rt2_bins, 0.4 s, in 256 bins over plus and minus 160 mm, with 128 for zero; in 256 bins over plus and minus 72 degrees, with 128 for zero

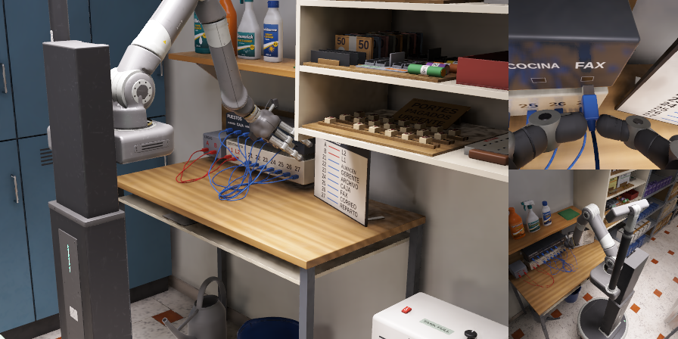R 664 -27 972, 69 -19 -70, -15 -98 12, 7, tips 0 -18 159, 30 94 177, 0 13 161, -30 96 176. Camera -932 -1673 1544, 63 72 -27, 75 -66 0

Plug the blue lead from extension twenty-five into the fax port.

0 132 128 128 125 128 126 255 128 128 128 128 128 128 128 128 128 128 128 128
